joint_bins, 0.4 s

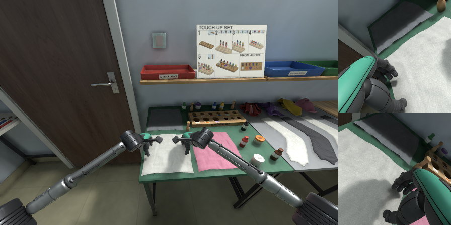R joints 41 33 -51 101 24 -67 47, 542 -86 773, -2 9 -100, 99 11 -1, 49, tips 15 16 124, 21 78 125, 4 81 125, -12 80 122, -28 82 109. L joints 39 36 -49 105 21 -70 53, 533 109 776, 0 -10 -100, -100 0 0, 51, tips 16 -13 124, 21 -78 125, 4 -80 125, -12 -80 122, -27 -82 109. Torso joints 231. Base. Head 0 28. Camera 153 0 1298, 81 0 -59, 0 -100 0

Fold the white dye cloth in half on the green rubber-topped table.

127 128 128 128 127 129 128 133 128 128 128 128 128 128 128 128 128 128 128 128 128 128 128 127 128 128 127 127 129 128 134 128 134 128 128 123 128 128 127 128 128 128 128 128 128 128 128 128 128 128 128 128
